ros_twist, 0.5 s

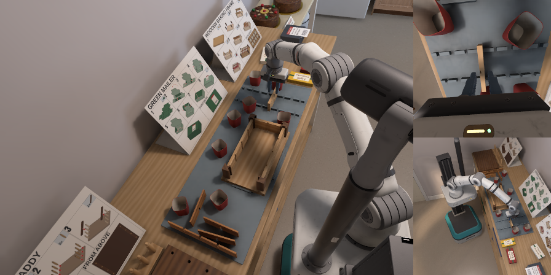R 635 352 91, 0 0 -100, 23 97 0, 25. Base. Camera -346 291 1033, 56 26 -79, 23 -96 -15

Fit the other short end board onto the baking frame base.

twist: {linear: {x: 0.000, y: 0.000, z: -0.055}, angular: {x: 0.00, y: 0.00, z: 0.00}}
gripper: {position: 0.025}
cmd_vel: {linear: {x: 0.000, y: 0.000}, angular: {z: 0.000}}
